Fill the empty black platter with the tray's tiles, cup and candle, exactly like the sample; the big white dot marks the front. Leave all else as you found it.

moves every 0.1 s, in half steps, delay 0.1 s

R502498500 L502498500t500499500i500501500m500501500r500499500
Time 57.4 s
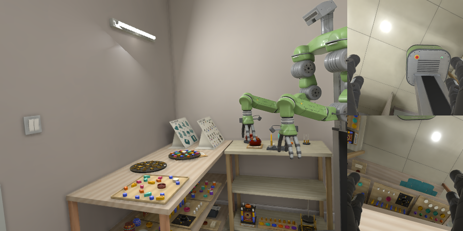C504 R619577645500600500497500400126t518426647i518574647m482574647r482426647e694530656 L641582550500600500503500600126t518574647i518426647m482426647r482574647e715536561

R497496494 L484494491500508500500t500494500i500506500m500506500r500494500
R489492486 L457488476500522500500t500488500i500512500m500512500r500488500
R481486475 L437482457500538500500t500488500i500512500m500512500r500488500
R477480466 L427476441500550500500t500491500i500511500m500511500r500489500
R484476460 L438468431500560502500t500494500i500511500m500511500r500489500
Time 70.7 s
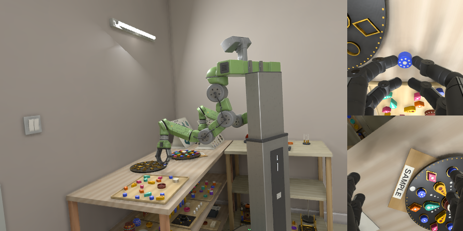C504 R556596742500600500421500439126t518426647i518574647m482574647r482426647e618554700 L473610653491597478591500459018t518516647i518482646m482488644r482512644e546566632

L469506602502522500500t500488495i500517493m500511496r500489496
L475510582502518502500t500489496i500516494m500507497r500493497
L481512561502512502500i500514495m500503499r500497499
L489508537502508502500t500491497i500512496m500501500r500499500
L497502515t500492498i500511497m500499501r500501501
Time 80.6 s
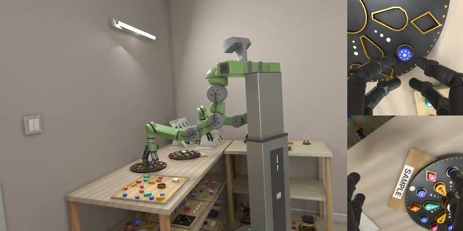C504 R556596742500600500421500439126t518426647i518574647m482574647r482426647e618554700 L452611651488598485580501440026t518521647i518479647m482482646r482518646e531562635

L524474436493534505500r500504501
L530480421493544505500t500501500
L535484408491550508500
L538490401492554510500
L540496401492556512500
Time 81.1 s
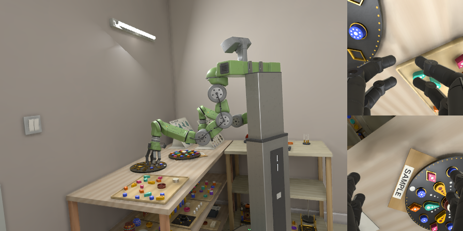C504 R556596741500600500421500439126t518426647i518574647m482574647r482426647e618554700 L459607630476596487551501414027t518522647i518479647m482479646r482521646e547569625

L539504405492554512500m500499500r500501500
L535516416494548509500
L528528432496538509500
L521538449497528507500
L514532469499518504500
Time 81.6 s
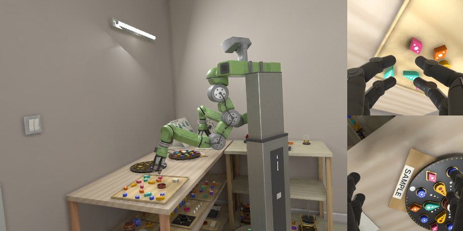C504 R556596741500600500421500439126t518426647i518574647m482574647r482426647e618554700 L467613609463593496512501401027t518522647i518479647m482479646r482522646e564575620

hold
hold
L502498500
hold
L502506500500504500500t500495500i500505500m500504500r500496500
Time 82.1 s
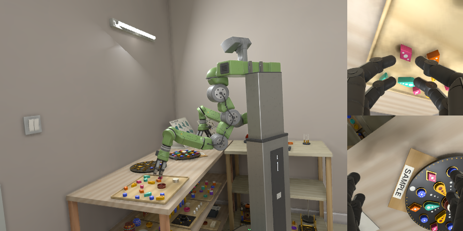C504 R556596742500600500421500439126t518426647i518574647m482574647r482426647e618554700 L468615608462593497509500400027t518522647i518479647m482478646r482522646e565576620

L502518502498512500500
L502520502498512500500t500495500i500505500m500504500r500496500
L502510500500506500500t500496500i500504500m500504500r500496500
Lt500497499i500504499m500503499r500497499
Lt500488495i500518493m500516494r500484494
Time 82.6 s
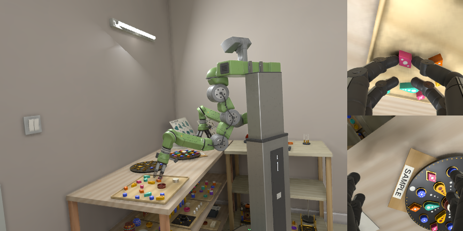C504 R556596741500600500421500439126t518426647i518574647m482574647r482426647e618554700 L468618608462593499502500400016t518516647i518484647m482484646r482516646e566576620

Lt500480490i500529484m500527486r500473486
Lt500480490i500529484m500525487r500475487
L502492500t500481492i500527487m500515493r500485493
L502478500t500483493i500523489m500512495r500488495
L495468507t500484494i500522491m500511496r500490496
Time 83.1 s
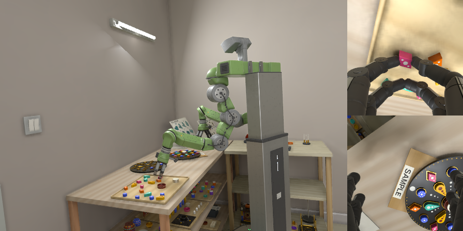C504 R556596741500600500421500439126t518426647i518574647m482574647r482426647e618554700 L468616608462593499502500400012t518514646i518486646m482495642r482505642e566576620

L486466521500502500500t500486494i500520491m500509496r500492496
L471470538500506500500t500488495i500517493m500506497r500494497
L456478555500508500500t500491497i500514495m500502499r500498499
L445484572500508500500t500493497i500511496m500499500r500500501
L435486584502510500500t500494498i500509497m500498501r500502501
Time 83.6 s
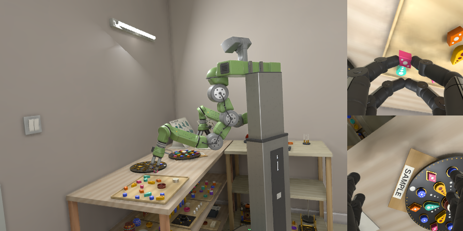C504 R556596741500600500421500439126t518426647i518574647m482574647r482426647e618554700 L458610620462593500497499400013t518514647i518485646m482493643r482507643e555574621

L428488591502510500500t500495498i500507497m500497501r500503501
L428490591500510502500t500496498i500506498m500497501r500503501
L428492591500512502500m500496501r500504501
L428496593502512502500m500498501r500502501
L428498593502510502500t500493497i500510496m500503499r500497499
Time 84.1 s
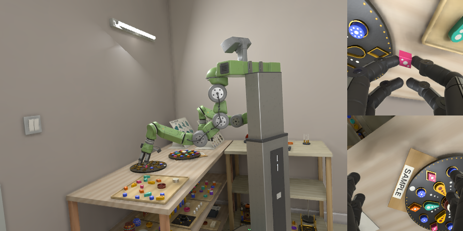C504 R556596741500600500421500439126t518426647i518574647m482574647r482426647e618554700 L437608646463593505487500401014t518515646i518485646m482489644r482511644e534567628

L430502591500510502500t500489496i500515494m500508497r500492497
L433504586500512502500i500517493m500510496r500490496
L439506577500510502500t500489496i500516494m500507497r500493497
L451508562500508502500t500490496i500515494m500504498r500496498
L468512543502506502500t500491497i500513495m500502499r500498499
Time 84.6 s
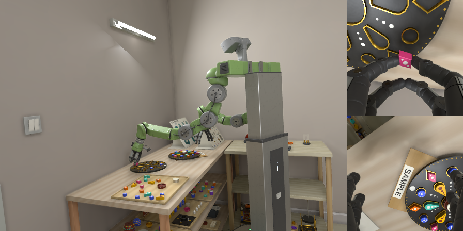C504 R556596742500600500421500439126t518426647i518574647m482574647r482426647e618554700 L419610668464593507478499402013t518514646i518485646m482494643r482506643e515557639

L482510524t500492497i500511496m500501500r500499500
L493504507t500493498i500510497m500500501r500500501
Li500509497m500499501r500501501
Lt500494498i500508497m500498500r500502500
Lt500496499i500507498m500497501r500503501
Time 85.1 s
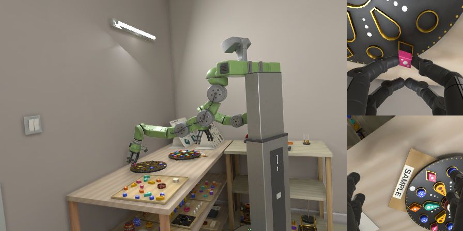C504 R556596741500600500421500439126t518426647i518574647m482574647r482426647e618554700 L416612672463593509477500403014t518514647i518485647m482492644r482508644e512554640

Lt500497499i500505498m500496501r500504501
L504500499i500504499m500495502r500505502
L504506499t500497499
L504514499t500498499i500503499m500497501r500503501
L504516499t500497499i500504499r500501500
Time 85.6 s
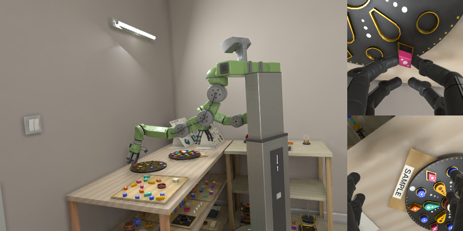C504 R556596741500600500421500439126t518426647i518574647m482574647r482426647e618554700 L416614672463593509477500403015t518515647i518484647m482487646r482513646e512555640

L504512499500498500500
L504508499t500495498i500507498m500502499r500498499
L504506499i500508497m500504499r500496499
L502502500t500494498i500509497
Lm500504499r500497499
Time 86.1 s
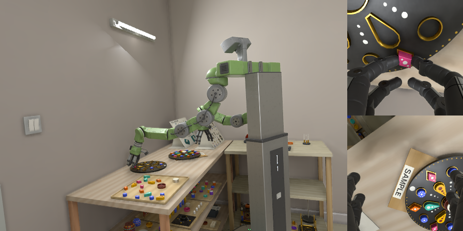C504 R556596741500600500421500439126t518426647i518574647m482574647r482426647e618554700 L416617672463593508478500403014t518515647i518485647m482489645r482511645e512555640

Lm500502499
Lt500495498i500507498m500499500r500501500
Lt500497499i500505499
Lt500499499i500502499m500499500r500501500
Lt500501500i500499500
Lt500501500m500499500r500501500
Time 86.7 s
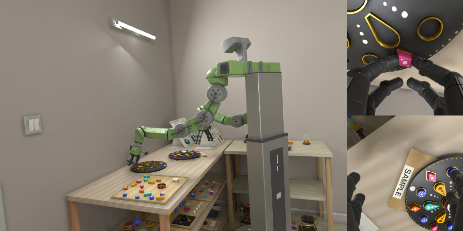C504 R556596741500600500421500439126t518426647i518574647m482574647r482426647e618554700 L416617672463593508478500403016t518516647i518484647m482490644r482510645e512555640

Lt500502500i500498500m500498500r500502500
Lt500503500i500498500m500497500r500503500
L502494500t500506500i500494500m500493501r500507501
L504484499t500506500m500491502r500509502
L504474497m500491502r500508502
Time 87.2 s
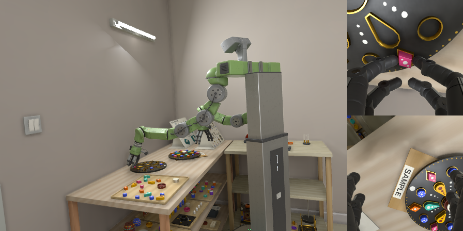C504 R556596741500600500421500439126t518426647i518574647m482574647r482426647e618554700 L416616672464593508478500403024t518520647i518480647m482486645r482515645e513555640

L504468481500498500500r500506501
L506466458500494500500m500496501
L507474429500492500500r500502500
L509482407500488500500
L510488384500486500500r500501500
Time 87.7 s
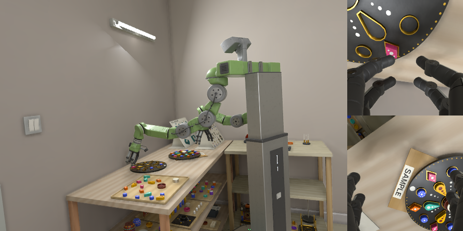C504 R556596742500600500421500439126t518426647i518574647m482574647r482426647e618554700 L417609660463593507482500402030t518523647i518477647m482478647r482522646e516558634

L510490374500484500500
L511490368498482500500
L511490368498484500500
L511494368500484500500
L511494368500482500500
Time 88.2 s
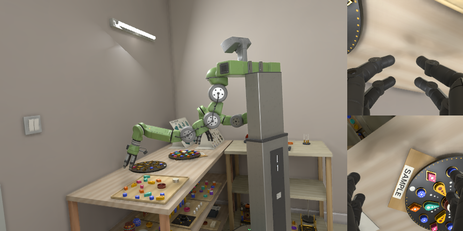C504 R556596741500600500421500439126t518426647i518574647m482574647r482426647e618554700 L420607621462593501499501400030t518523647i518477647m482477647r482523646e520561620

L511498368498482500500
L511498368498484500500
L511500368500484500500
L511504368500482500500
L511510368498482500500
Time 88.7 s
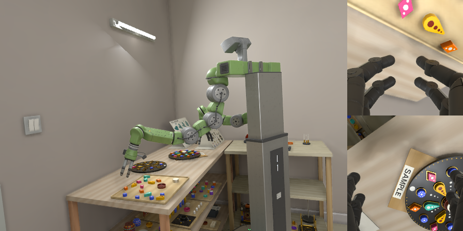C504 R556596741500600500421500439126t518426647i518574647m482574647r482426647e618554700 L422607587463593496513501401030t518523647i518477647m482477647r482523646e520559607

L512512369498482500500
L512516382498484500500
L511518398498488500500
L510520423498490500500
L506520448498492500500
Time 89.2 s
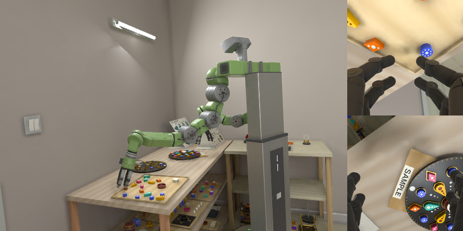C504 R556596741500600500421500439126t518426647i518574647m482574647r482426647e618554700 L425612555464593490527500404030t518523647i518477647m482477647r482523646e517555595

L503512475
hold
hold
hold
hold
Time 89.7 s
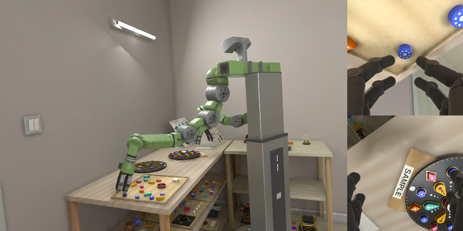C504 R556596742500600500421500439126t518426647i518574647m482574647r482426647e618554700 L425614550464593489530500404030t518523647i518477647m482477647r482523646e516555593

hold
L504512501t500495500i500506500m500506500r500495500
L506524501
L506518501t500495500i500506500
Li500502499m500501500
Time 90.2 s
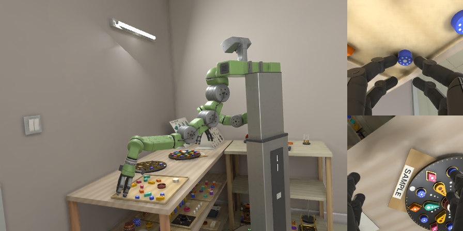C504 R556596741500600500421500439126t518426647i518574647m482574647r482426647e618554700 L426618550464593489530500404021t518519647i518482647m482483647r482519646e517556593

Lt500492497i500511496m500511496r500490497
Lt500485493i500522490m500521490r500479491
Lt500480491i500529486m500527486r500474487
L502496500t500483493i500526488m500517492r500483492
L502484500t500484494i500524489m500512495r500488495
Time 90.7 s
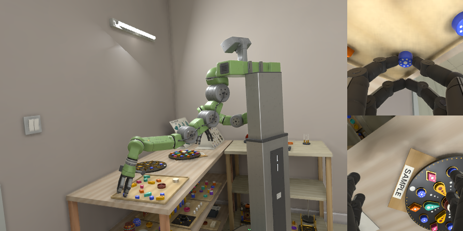C504 R556596741500600500421500439126t518426647i518574647m482574647r482426647e618554700 L426618550464593489530500404016t518516646i518484646m482496641r482506642e517556593

L503472504t500485494i500522490m500510496r500490496
L502464520t500486495i500520492m500508497r500492497
L500466541502504500500t500488495i500518493m500506497r500494497
L497474568502506500500t500490496i500515494m500504498r500496498
L497482592500506500500t500492497i500513495m500502499r500498499
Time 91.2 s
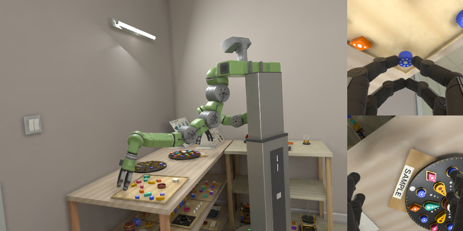C504 R556596741500600500421500439126t518426647i518574647m482574647r482426647e618554700 L425611559464593490527500404016t518516646i518484646m482495642r482507643e518557598

L495488611500508500500t500493497i500512496m500500501r500499500
L494490625500510500500i500511496r500500501
L494492629500510500500
L494492629502510500500t500493498i500510497m500500499
L495492631502510500500m500499500r500500499
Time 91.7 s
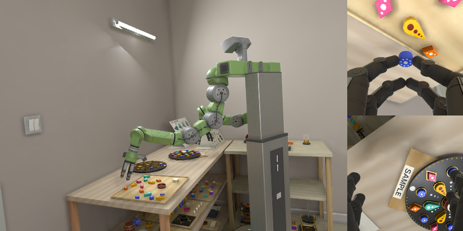C504 R556596742500600500421500439126t518426647i518574647m482574647r482426647e618554700 L423608593463593492519500402017t518517646i518484646m482494644r482509644e521560612

L495494631500510500500t500494498i500509497
L494496629500512500500m500499501r500501500
L494496629502512500500t500495498i500508497m500498500r500502500
L494498629502510500500t500494498m500499500
L494500629502510500500
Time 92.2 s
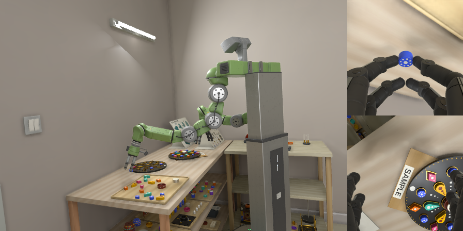C504 R556596741500600500421500439126t518426647i518574647m482574647r482426647e618554700 L421608630463593496510499400017t518517646i518484647m482492644r482510644e520559625

L495500631502510502500t500492497i500511496m500503499r500498499
L495500631502510502500t500491497i500513495m500504498r500495499
L496504629500510500500i500514495m500505498
L496504627500510500500t500491497
L496506617502510502500i500513495m500502499r500498499
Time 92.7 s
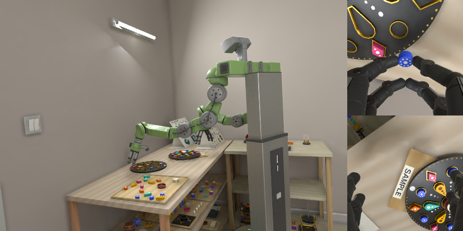C504 R556596741500600500421500439126t518426647i518574647m482574647r482426647e618554700 L418609666463593499500499400017t518517646i518484647m482494643r482508643e515554640

L497506598502508502500t500492497i500511496m500501500r500499500
L498506574500506500500t500493498i500510497m500499501r500501501
L500506551500504500500t500494498i500509497m500498501r500502501
L503504526i500508497
L505500505502502502500t500495499i500507498m500497501r500503501
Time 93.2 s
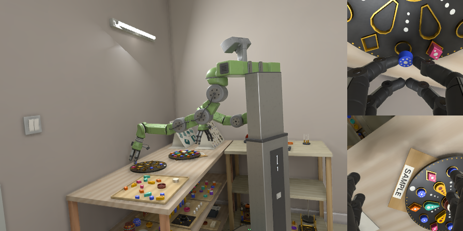C504 R556596742500600500421500439126t518426647i518574647m482574647r482426647e618554700 L417612684463593501496499400017t518517647i518484647m482493644r482509644e510548650

Lt500496499i500506498m500497501r500504501
L502496498i500505498m500497501
Lt500497499m500497501r500503501
L502500500i500504499
L502508500t500496498i500506498m500499500
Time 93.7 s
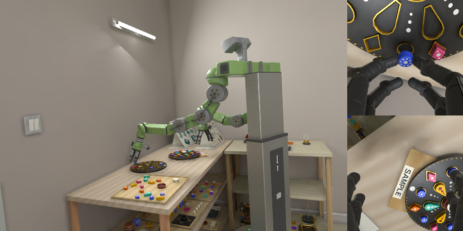C504 R556596741500600500421500439126t518426647i518574647m482574647r482426647e618554700 L417612684462593502495500400018t518517647i518483647m482489645r482513645e510548649

L504514499t500495498i500507498m500501499r500499499
L504514499m500502499r500498499
L502512500t500493498i500511497m500505499r500495498
L502508500t500491496i500514495m500507497r500493497
L504506499t500491497
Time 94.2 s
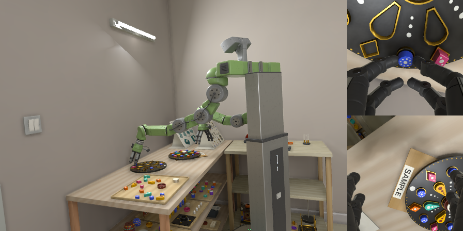C504 R556596741500600500421500439126t518426647i518574647m482574647r482426647e618554700 L417616684462593502495500400017t518517646i518484647m482493644r482509644e510549649

L504504499t500492497i500512496m500502499r500498499
Lt500494497i500510496m500500501r500500501
Lt500494498m500499501r500501501
Li500509497
hold
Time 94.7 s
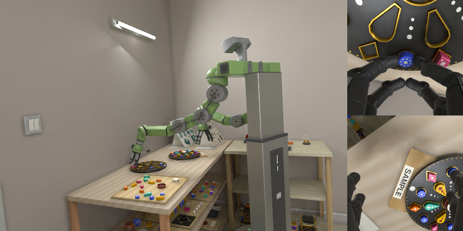C504 R556596741500600500421500439126t518426647i518574647m482574647r482426647e618554700 L417617684462593502495500400017t518517646i518484647m482493644r482509644e510549649

hold
Lt500497499i500505499
L502498500t500501500i500501500
Li500499500m500499500r500501500
Lt500502500i500498500m500498500r500502500
L502496500t500502500i500498500m500497500r500503500
L502494500t500503500i500497500m500496500r500504500
L502484500t500505500i500494500m500489502r500510502
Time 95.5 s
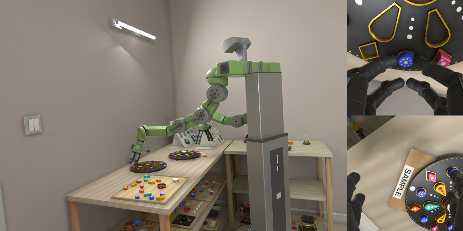C504 R556596741500600500421500439126t518426647i518574647m482574647r482426647e618554700 L417617684462593502495500400022t518520647i518482647m482491644r482511644e510549650

L506474497t500503500i500495500m500488502r500510502
L511468482500500498500m500489502r500509502
L519466462500502498500r500506501
L529472437499504496500m500496501e530532464
L537482417499504494500e532540455
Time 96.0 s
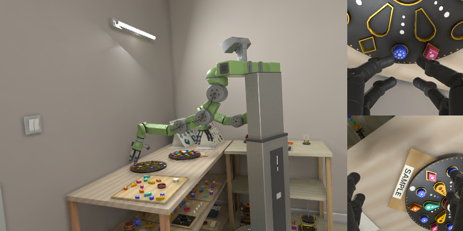C504 R556596742500600500421500439126t518426647i518574647m482574647r482426647e618554700 L420610679463593502494500400031t518524647i518476647m482478646r482522646e514553644

L543488398499504494500
L549490387498506492500
L553492382498506490500
L550494380498506492500
L550496380498506492500
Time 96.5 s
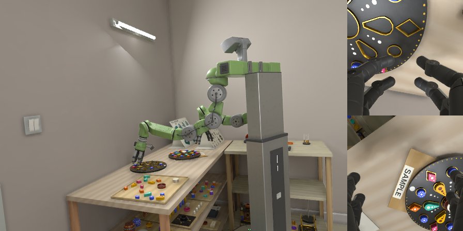C504 R556596741500600500421500439126t518426647i518574647m482574647r482426647e618554700 L433607646470595504488500401031t518524647i518476647m482477646r482523646e527562629

L552498380498506490500
L553502382498506490500
L550506380498506490500
L550510378498504492500
L551514382497504493500
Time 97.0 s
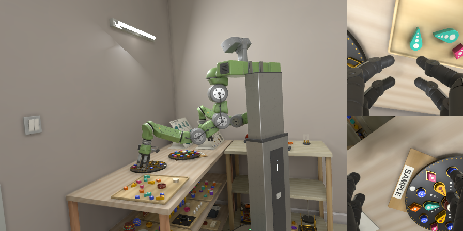C504 R556596741500600500421500439126t518426647i518574647m482574647r482426647e618554700 L446608617477597505483501401031t518524647i518476647m482477646r482523646e536565618

L549518393497506493500
L541522409498504492500
L531526431499502494500
L520524453497502496500
L512514477
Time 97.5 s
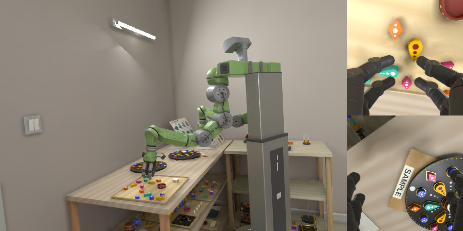C504 R556596741500600500421500439126t518426647i518574647m482574647r482426647e618554700 L457614592483598505479501402031t518524647i518476647m482477646r482523646e540567612

hold
hold
L502498500
L502502500t500497500i500504499m500502500r500498500
L502512500t500495500i500506499m500504500r500496500
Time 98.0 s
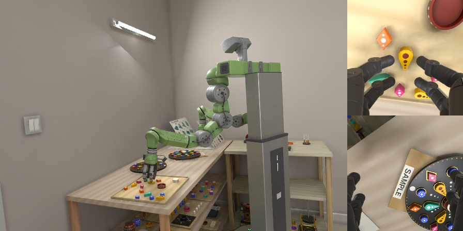C504 R556596742500600500421500439126t518426647i518574647m482574647r482426647e618554700 L458615591483599504479500402031t518524647i518476647m482477646r482523646e540567612

L502522500500502502500t500495500i500506500
L502516500t500495500i500505500m500504500r500496500
Lm500504500r500496500
Lt500494498i500508497m500508498r500493498
Lt500484493i500524489m500522490r500479491
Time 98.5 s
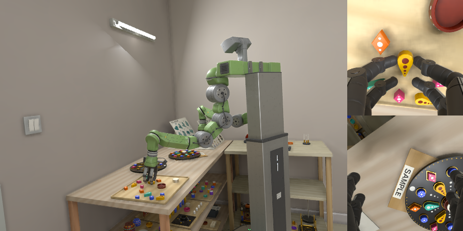C504 R556596741500600500421500439126t518426647i518574647m482574647r482426647e618554700 L457619591483598504478500402020t518518647i518482647m482483646r482517646e541568612

Lt500476488i500534482m500531483r500470484
L502496500t500480490i500529485m500520489r500479489
L502484500t500481492i500526488m500512495r500488495
L503472504t500484493i500524490m500509496r500491496
L502466522500504500500t500485494i500522491m500507497r500492497
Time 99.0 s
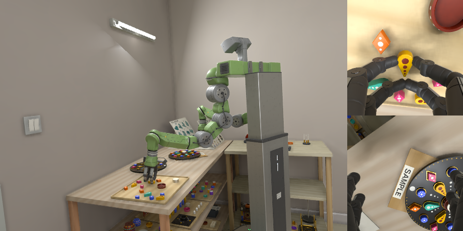C504 R556596741500600500421500439126t518426647i518574647m482574647r482426647e618554700 L457617591482598504478500402017t518516646i518483646m482495641r482506642e541567612

L500466545500508500500t500487495i500520492m500506498r500494498
L499472571500512500500t500488496i500518493m500504499r500495499
L499480598500516500500t500489496i500517494m500503499r500496499
L497484621500520500500t500489496i500515495m500502499r500498499
L497488635500522498500t500491497i500513496m500499500r500501500e496500533
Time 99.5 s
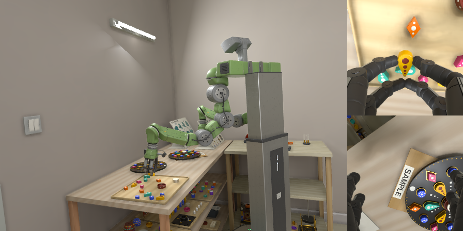C504 R556596741500600500421500439126t518426647i518574647m482574647r482426647e618554700 L457610610483598505468499405018t518517646i518483646m482494642r482507643e542566618

L497490641502522500500t500493498i500511497m500498501r500502501e490500534
L497494643502524500500t500494498i500509497m500497501r500503501e484496536
L497496641502524500500m500497501r500503501e479492539
Re498498500 L496502637502522500500t500494498i500507497m500496501r500504501e475494541
L496506627502520500500t500495498i500507498m500496501
